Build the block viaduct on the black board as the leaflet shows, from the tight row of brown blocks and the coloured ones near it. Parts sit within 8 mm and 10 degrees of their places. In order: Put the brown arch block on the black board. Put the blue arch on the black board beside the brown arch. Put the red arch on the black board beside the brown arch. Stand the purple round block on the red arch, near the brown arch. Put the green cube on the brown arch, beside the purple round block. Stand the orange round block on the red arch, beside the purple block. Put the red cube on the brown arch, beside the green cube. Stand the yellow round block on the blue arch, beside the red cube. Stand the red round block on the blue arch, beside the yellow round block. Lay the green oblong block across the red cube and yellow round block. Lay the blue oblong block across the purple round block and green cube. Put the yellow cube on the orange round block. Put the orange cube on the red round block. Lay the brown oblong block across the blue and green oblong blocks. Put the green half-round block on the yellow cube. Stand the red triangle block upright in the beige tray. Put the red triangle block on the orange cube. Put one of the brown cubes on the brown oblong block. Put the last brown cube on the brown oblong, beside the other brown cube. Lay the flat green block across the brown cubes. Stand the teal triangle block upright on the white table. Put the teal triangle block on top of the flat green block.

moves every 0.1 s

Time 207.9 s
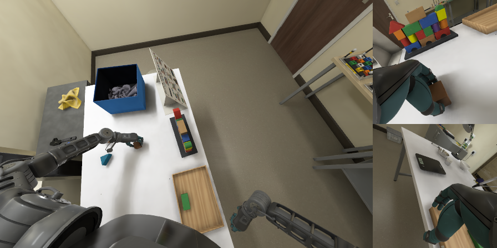C568 R559696200500600500453500412060t515509625i523584625m506585625r490540565e621590183 L407716303507598482407500463040t515482625i524427626m507427626r490460566e357604251 E517569

Lt502476494i498511497m499511496r500500498
Lt504460486i498518495m499518493r500500497
Lt505457483i498521494m499520492
L501493500t505457482i498523493m499522491r500500497
L502482500t504459484m499522492r500500497
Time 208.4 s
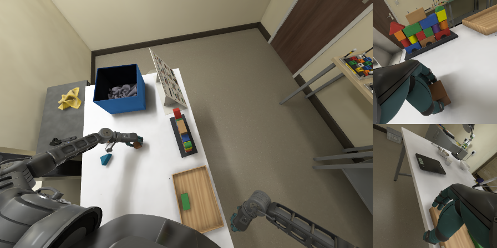C568 R559695200500600500453500412060t515509625i523584625m506585625r490540565e621590183 L407714303506598482407500463037t516479624i523428625m505428625r490460562e356603251 E517569

L511473502t503464487i498521494m500520493
L525467505t502469490i499517496m500516495r500499497
L537465506499501500500t501476493i499513497m500513496
L542466507t501482496i499510498m500510497r500499497
L543468507500501500500t501487497i499508499m500508498
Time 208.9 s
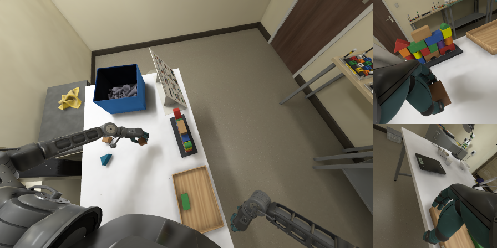C568 R559696200500600500453500412060t515509625i523584625m506585625r490540565e621590183 L424697306506598482407499464038t515481624i524428625m506428625r490459558e353592257 E517569

L543469507t501488498i499507499m500507498r500499498
L543469507499501499500t501485497
L543469507499501499500t501478495i499511498m500510497r500499499
L544469507500501499500t502470492i499515497m500514496
L544469507500501500500t503467490i499516496m500516495
